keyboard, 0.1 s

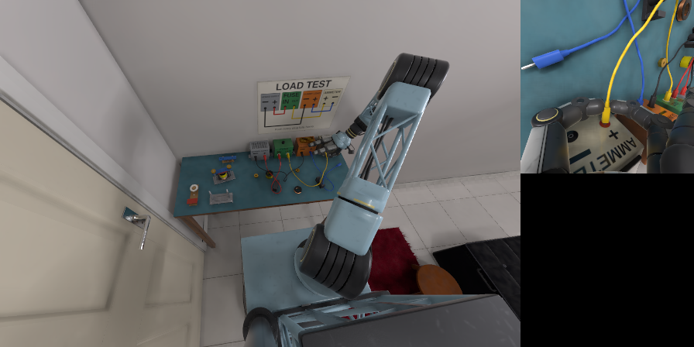R 389 836 699, -53 84 -12, -82 -54 -17, 5, tips 0 -16 156, 30 126 156, 0 13 159, -30 126 156. Camera 1664, 0 83 56, 100 0 0

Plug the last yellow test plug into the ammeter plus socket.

> w1 x5
